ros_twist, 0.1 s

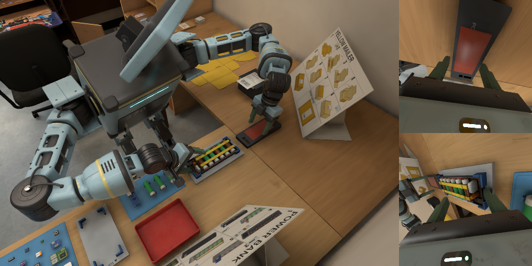R 445 -3 58, 6 71 -70, -6 -70 -72, 80. L 473 307 42, -3 -25 -97, 100 -7 -2, 70. Base. Camera 852 -282 802, -51 39 -77, 64 77 -4

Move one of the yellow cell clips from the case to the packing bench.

right_twist: {linear: {x: 0.002, y: 0.022, z: -0.007}, angular: {x: 0.00, y: 0.00, z: 0.00}}
right_gripper: {position: 0.080}
left_twist: {linear: {x: -0.003, y: -0.150, z: 0.071}, angular: {x: 0.03, y: -0.03, z: 0.01}}
left_gripper: {position: 0.030}
cmd_vel: {linear: {x: 0.000, y: 0.000}, angular: {z: 0.00}}
